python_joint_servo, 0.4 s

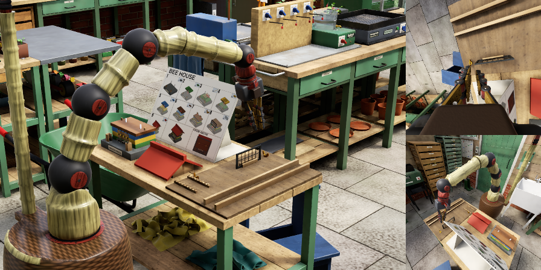R joints 5 22 17 68 1 56 93, 774 -56 155, 27 -1 -96, -95 14 -26, 12. Torso joints 53. Base. Camera -760 -1544 952, 60 71 -37, 76 -65 -1
arm.servo_j([0.079, 0.389, 0.305, 1.195, 0.010, 0.978, 1.628])
arm.gripper.move(0.012)
torso.move(0.053)
base.move(0.000, 0.000, 0.000)

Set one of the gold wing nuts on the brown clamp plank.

arm.servo_j([0.083, 0.794, 0.116, 0.776, 0.003, 1.413, 1.652])
